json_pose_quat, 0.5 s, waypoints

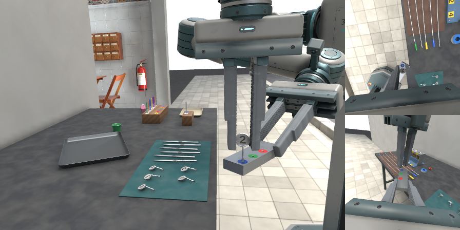R 659 -10 161, 90 0 -43, 0 -100 0, 36. L 743 -1 193, -1 0 -100, 63 -77 -1, 20. Camera 1046 198 322, -63 -74 -24, -75 66 -4
{"right": {"position": [0.659, -0.010, 0.161], "rotation": [0.001, -0.845, 0.002, -0.535], "gripper": 0.036}, "left": {"position": [0.743, -0.001, 0.193], "rotation": [0.003, -0.942, -0.336, 0.004], "gripper": 0.020}}

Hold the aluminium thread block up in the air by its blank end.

{"right": {"position": [0.659, -0.010, 0.162], "rotation": [0.002, -0.844, 0.002, -0.536], "gripper": 0.026}, "left": {"position": [0.743, -0.001, 0.192], "rotation": [-0.001, -0.986, 0.169, 0.006], "gripper": 0.000}}
